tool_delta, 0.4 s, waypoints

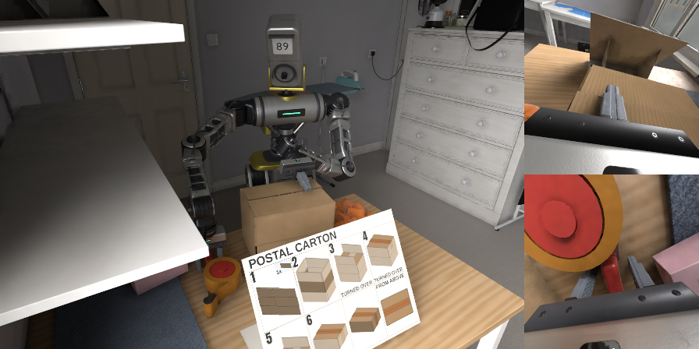R -181 717 830, 0 100 0, -95 0 -31, 56. L 137 525 970, 29 32 -90, -95 -4 -31, 0. Base. Camera 1495, -1 44 90, 100 2 0

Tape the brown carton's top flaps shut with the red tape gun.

R500501500500500500466 L497500501500499500500 B500500500
